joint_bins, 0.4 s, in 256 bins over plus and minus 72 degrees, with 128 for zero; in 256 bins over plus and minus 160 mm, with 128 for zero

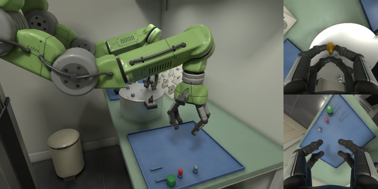R joints 12 -17 61 62 130 134 -6, 470 -280 148, 0 1 -100, -56 83 1, 39, tips 18 -28 147, 18 27 147, -18 28 146, -18 -28 146. L joints -12 9 34 62 131 133 -173, 543 100 137, 0 0 -100, -72 -69 0, 16, tips 18 16 145, 18 -16 146, -18 -4 145, -18 5 145. Torso joints 842. Base. Camera 141 -639 465, 39 83 -41, 90 -43 -1

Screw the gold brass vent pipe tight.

128 128 128 128 128 128 128 80 128 128 128 128 128 128 128 128 128 128 128 128 128 128 127 129 128 129 136 38 128 153 142 128 94 148 128 96 152 128 159 151 128 128 128 128
